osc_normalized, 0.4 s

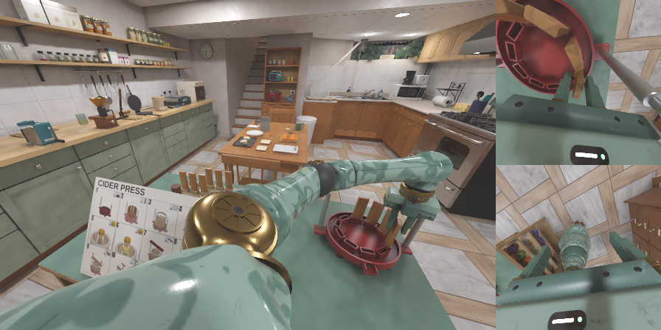R 298 -395 270, 0 1 -100, -57 -82 -1, 110. L 572 444 131, 0 -1 -100, 76 -64 0, 26. Base. Head 84 28. Camera 74 91 557, 9 88 -46, 100 -10 0

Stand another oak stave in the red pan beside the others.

[0.000, 0.000, 0.000, 0.000, 0.000, 0.000, -1.00, -0.002, 0.002, 0.282, 0.000, 0.000, 0.000, 0.52, 0.000, 0.000, 0.000, 0.000, 0.000]
